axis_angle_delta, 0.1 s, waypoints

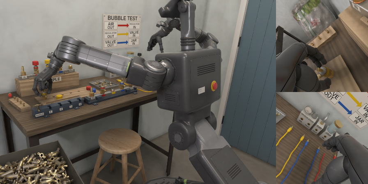R 452 -222 235, 0 0 -100, 100 0 0, 96, tips 15 -12 123, 21 106 124, 4 106 125, -13 107 122, -28 104 102. L 603 442 43, -1 -1 -100, 2 -100 1, 33, tips 15 -23 124, 24 -71 126, 6 -71 125, -10 -40 66, -22 -39 60. Base. Camera -509 857 479, 67 -66 -35, -69 -73 6

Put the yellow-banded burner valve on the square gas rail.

right position: 0.0 0.0 0.0; rotation: 0.23 -0.97 -0.11 0.1
left position: 0.0 0.0 0.0; rotation: 0.64 -0.53 -0.56 0.9; gripper: 2.3; thumb: 0.0 -0.4 0.0; index: 0.0 0.7 -0.1; middle: 0.0 0.4 0.0; ring: 0.0 0.0 0.0; little: 0.1 0.0 -0.1
base: 0.0 0.0 0.0
